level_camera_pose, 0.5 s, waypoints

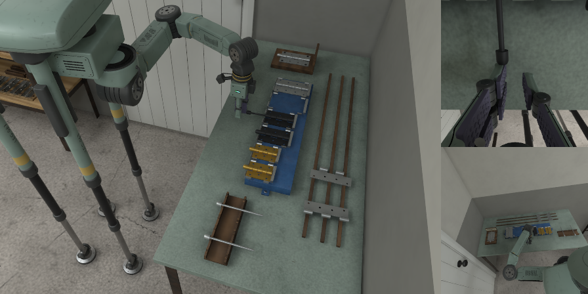R 67 823 909, -1 100 0, -30 0 -95, 20. Base. Camera 869, 0 75 67, 100 0 0
R517706477499600500470500405020 B500500500

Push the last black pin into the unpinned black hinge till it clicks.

R528705474500600500470500405020
